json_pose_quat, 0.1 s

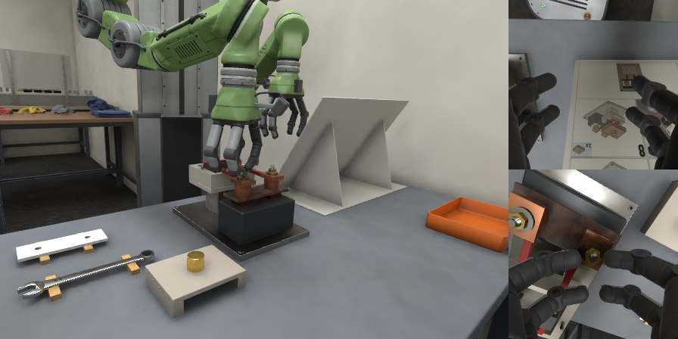R 459 -41 125, 0 0 -100, 64 -77 0, 18, tips 19 -18 130, 18 17 130, -18 13 129, -18 -13 129. L 250 190 168, 0 -1 -100, -20 98 0, 72, tips 18 44 146, 18 -44 147, -18 -44 147, -18 44 147. Base. Camera 948 -262 271, -86 45 -25, 46 89 5
{"right": {"position": [0.459, -0.041, 0.125], "rotation": [0.000, 0.940, 0.342, -0.002], "gripper": 0.018, "thumb": [0.019, -0.018, 0.130], "index": [0.018, 0.017, 0.130], "middle": [-0.018, 0.013, 0.129], "ring": [-0.018, -0.013, 0.129]}, "left": {"position": [0.250, 0.190, 0.168], "rotation": [0.001, 0.100, -0.995, 0.003], "gripper": 0.072, "thumb": [0.018, 0.044, 0.146], "index": [0.018, -0.044, 0.147], "middle": [-0.018, -0.044, 0.147], "ring": [-0.018, 0.044, 0.147]}, "base": [0.000, 0.000, 0.000]}

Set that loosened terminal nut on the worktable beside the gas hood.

{"right": {"gripper": 0.019, "index": [0.018, 0.019, 0.130], "middle": [-0.018, 0.017, 0.130], "ring": [-0.018, -0.018, 0.130]}, "left": {"position": [0.249, 0.190, 0.168], "gripper": 0.073, "thumb": [0.018, 0.044, 0.147], "index": [0.018, -0.044, 0.146], "middle": [-0.018, -0.044, 0.146], "ring": [-0.018, 0.044, 0.146]}}
